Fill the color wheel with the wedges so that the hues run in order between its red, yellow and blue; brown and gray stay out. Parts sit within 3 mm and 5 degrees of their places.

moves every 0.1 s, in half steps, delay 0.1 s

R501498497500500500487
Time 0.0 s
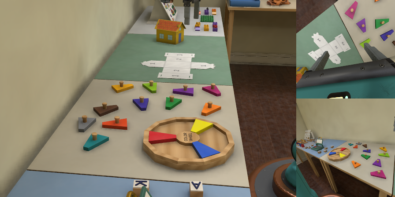C524 R546586651500600500459500409110

R496502495500496500500
R488510491500490500480
R471524485500474500500
R453542476500458500488
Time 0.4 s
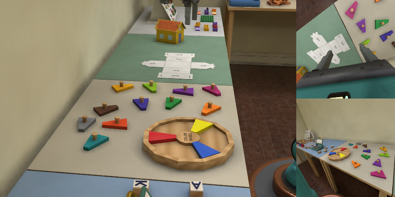C524 R543589650500600500467500406075

R432562465500438500500
R414580456500424500487
R402590450500414500500
R397596447500412500487
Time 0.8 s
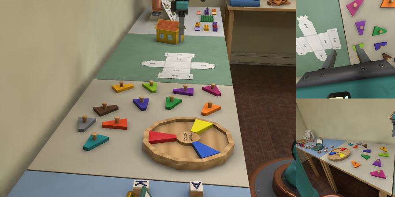C524 R531600644501600500504500400059

R401600448498412501500
R404606449499414503487
R412610455499420503500
R420614458501430502500
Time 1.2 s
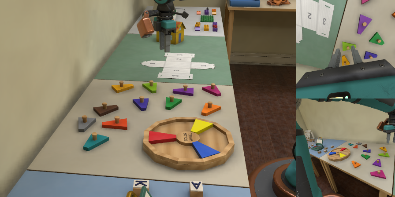C524 R514618636500600500552500415033

R437608467500446500500
R456598477500462500500
R478576486498478501500
R492556494
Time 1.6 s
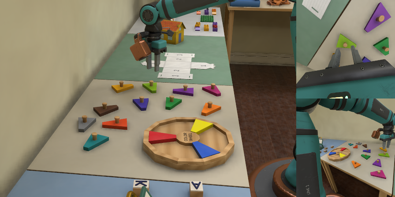C524 R505636632501600501573500432033

R499532498
R502518499
hold
hold
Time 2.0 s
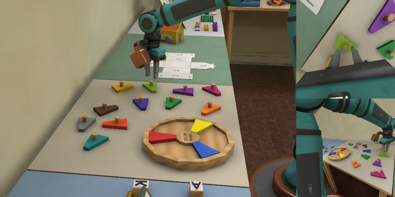C524 R505641631500600500574500433033

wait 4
R501496497
hold
hold
R502496499
hold
hold
R502500499
R500512500
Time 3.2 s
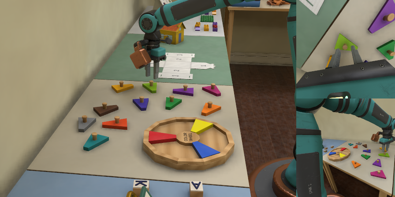C524 R505640631500600500574500432033

R500526500
R498540501
R498544501
R498534501
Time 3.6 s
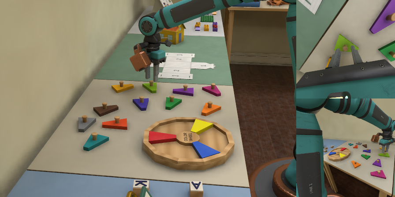C524 R504645632500600500574500432033

R500518500501500502466
hold
hold
hold
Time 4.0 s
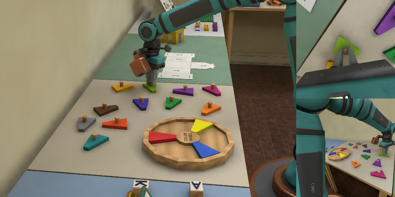C524 R504649632500600500574500432016

R502494499
R502474499
R503448497
R508420487500504500500
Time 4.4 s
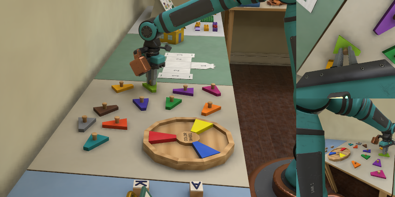C524 R504644632499600500574500432016

R514410467502510499500
R530426430501524497500
R547450394501536497500
R562476368501546497500
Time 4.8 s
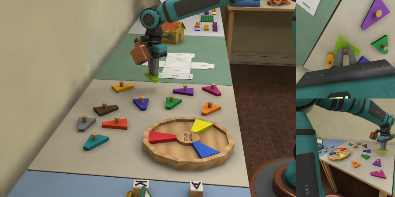C524 R508633622500600501566500424016

R566490358501550497500
R568496355501550497500
R566498356501550497500
R568498355501550497500
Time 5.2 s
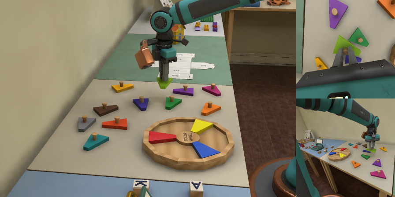C524 R519632598502600502541501409016

R568498355501550497500
R568498355501550497500
R566498356502550499500
R566498356502550499500
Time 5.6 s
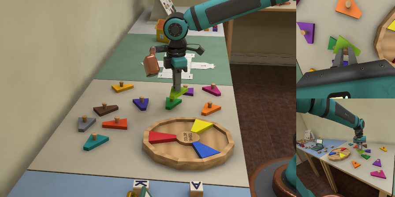C524 R530632573504600503513503401016

R568498355504550499500
R567498353502550499500
R565498354502550499500
R566498356502550499500
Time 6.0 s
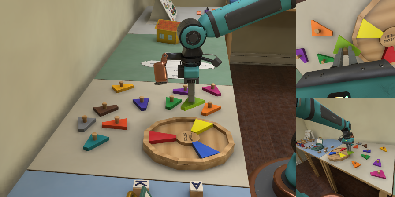C524 R540632549505600504483505402016

R563500361502548499500
R555510381500542500500
R543518406500534500500
R526528442
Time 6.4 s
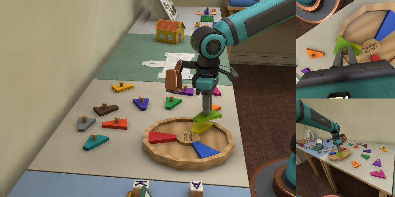C524 R550634528506600504459506409016

R513530470500510500500
R505524490
R502514499
hold
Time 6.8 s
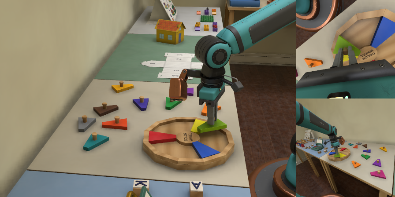C524 R551638524507600504455507411016

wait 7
R501500502
R501504502498500501500
R500508500
R500510500
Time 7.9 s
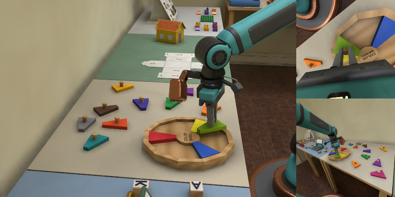C524 R551639524506600504455506411016

R499512498
R497512499
R499510498498502501500
R501510502498502505500
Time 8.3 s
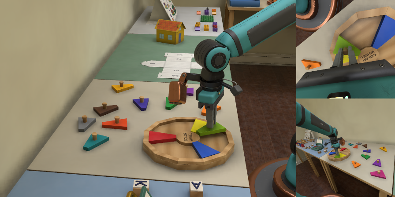C524 R550642524506600503455506411016

R501510502494500508500
R503510503495500510500
R503506503495500510500
R503504501
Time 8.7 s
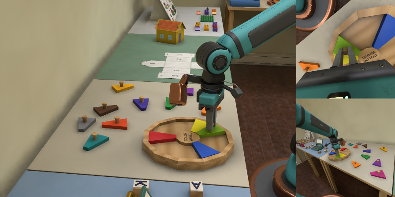C524 R550644524502600501454502411016

R503502501
hold
hold
R502498499
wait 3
R503498501500500500518
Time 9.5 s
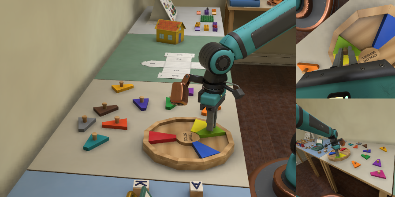C524 R551644524500600500454500411016

hold
hold
hold
R500486500
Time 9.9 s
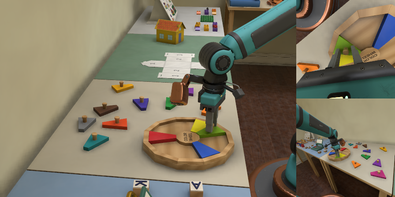C524 R551644525500600500454500411034

R500458500
R502438512
R509436543500504500500
R517452583500508500500
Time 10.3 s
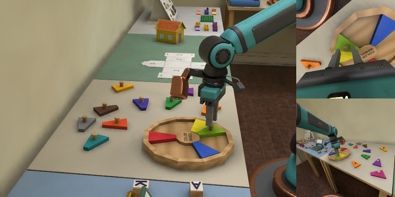C524 R551635528500600500453500412034

R524474621500514500500
R526488646500516500500
R528496658502518499500
R528498662503518501500
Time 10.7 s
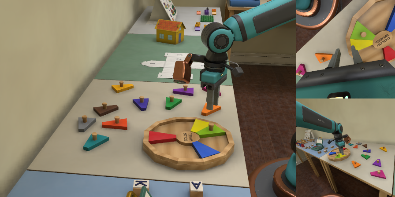C524 R555633549500600499446499416034

R530500663503518501500
R530500663503516501500
R528498664502516499500
R528498664504516499500
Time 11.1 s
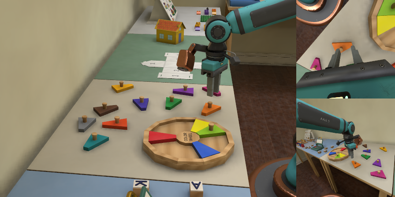C524 R560633576500600499438499422034

R528498664504518499500
R530500663504518499500
R529504661502518499500
R527514654502516499500
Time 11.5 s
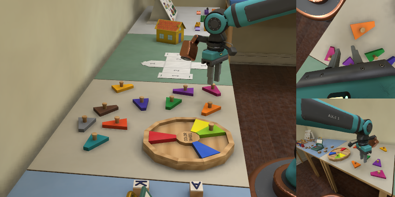C524 R564633603500600499430499429034

R524528634503514501500
R519538602504510501500
R512542559
R506538528
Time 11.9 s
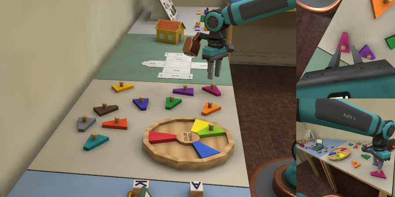C524 R568639622499600499425499434034

R501526508502500499500
hold
R502504499
hold
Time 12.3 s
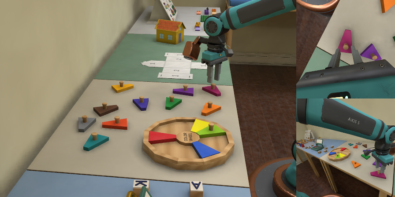C524 R568642623500600500425500434034

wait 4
R501498497
hold
hold
hold
R499510498
R499522498
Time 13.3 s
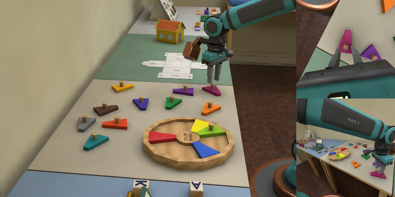C524 R568642623500600500425500434034

R499534498
R501536497
R501526497
R502516499500500500466
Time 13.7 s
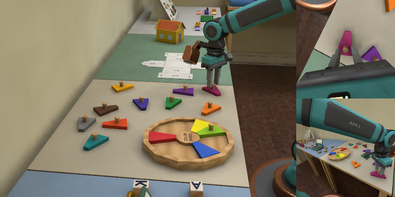C524 R568648623500600500425500434034

hold
hold
hold
hold
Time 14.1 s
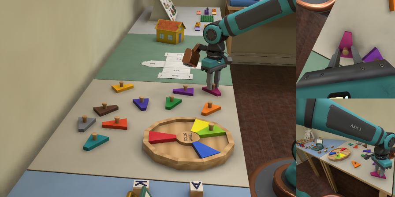C524 R568649623500600500425500434024

hold
R501494497
R501472497
R501446496
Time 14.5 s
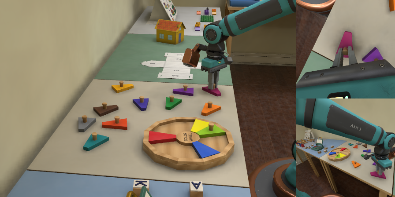C524 R568649623500600500425500434016

R495420487500494500500
R487412469500488500500
R469426430500472500500
R452450394499458503500
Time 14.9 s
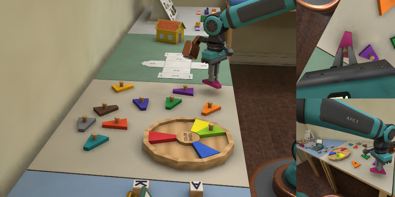C524 R566635618500600500430500429016

R440476366499446503500
R434490356497442503500
R433498354497440503500
R433500352498440505500
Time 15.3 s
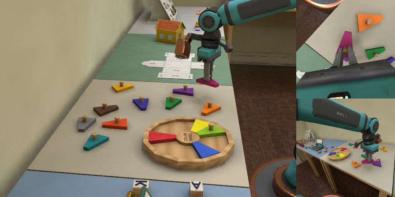C524 R555632595499600500456500410016

R435500351498440505500
R435498351498442505500
R433498352498442505500
R433500352498442505500
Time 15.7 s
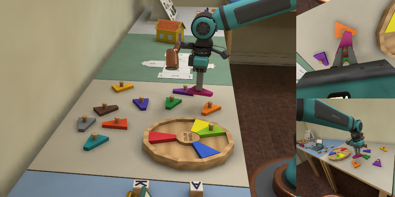C524 R545632574497600500485499401016

R433500352498440505500
R433500352498440505500
R433500352499440504500
R433500352499440504500
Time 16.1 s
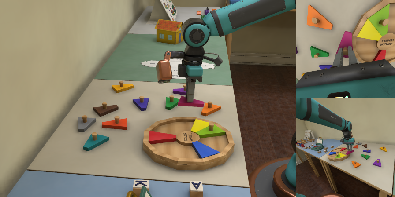C524 R531632546495600498524500403016

R433500354499440504500
R433500354499440504500
R434500356501442504500
R438502361501444502500
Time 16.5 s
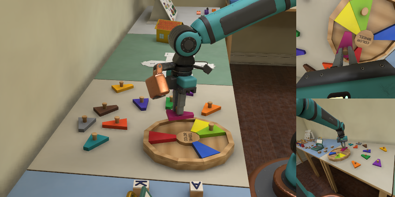C524 R520632522494600498556502417016

R445510381501452502500
R458520406501462502500
R474530444501476502500
R488532472
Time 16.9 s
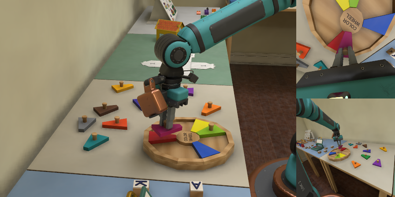C524 R512635505494600497573503432016

R497524492
R502514499498500501500
hold
hold
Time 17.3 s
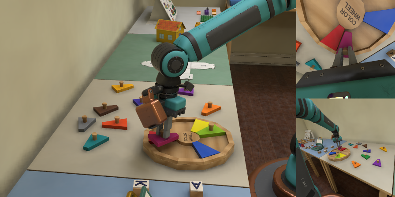C524 R511639503493600497575503434016

hold
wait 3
R503496503
hold
hold
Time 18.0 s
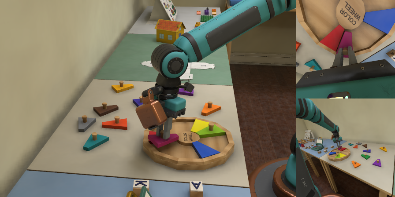C524 R511639504493600497575503434016

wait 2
R503500501
R503504503
R503506503
R505508502
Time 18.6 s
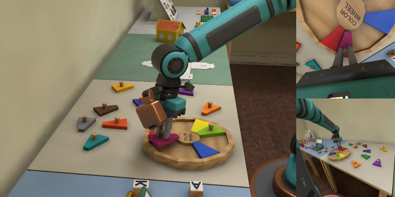C524 R511640504493600497575503434016

R505508502
R507510502
R505510502501498497500
R503510503502500495500
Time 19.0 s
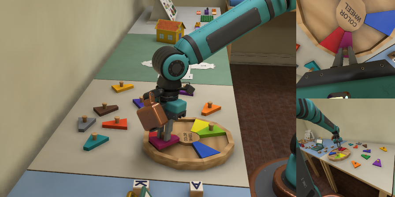C524 R512642504493600497575503434016

R501510504506500492500
R501510502507500489500
R501508502505500490500
hold
